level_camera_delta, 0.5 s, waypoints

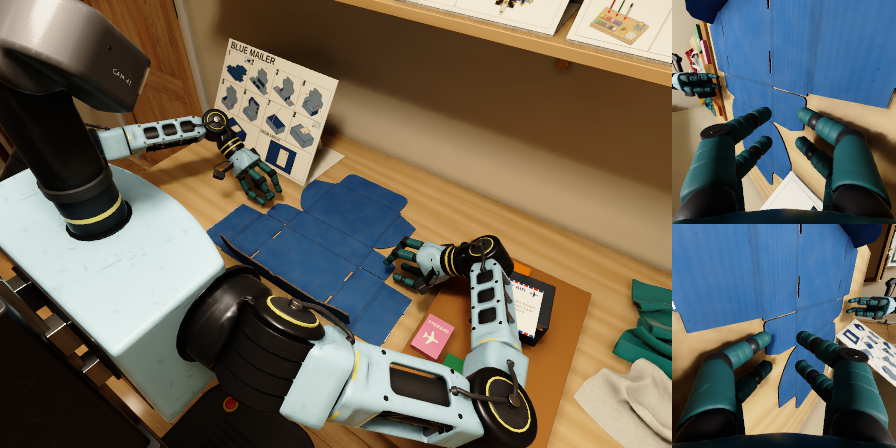R 149 700 550, -63 64 44, -52 -77 38, 25, tips 18 -21 131, 19 21 131, -19 21 131, -19 -21 131. L -165 699 778, 61 64 -45, -52 76 38, 25, tips 18 21 131, 19 -21 131, -19 -21 131, -19 21 131. Base. Camera 743, 1 72 69, 100 -2 0

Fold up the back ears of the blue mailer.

R489519504501501499495t500502500i500498500m500498500r500502500 L506521491501500499497t500498500i500502499m500503499r500498499
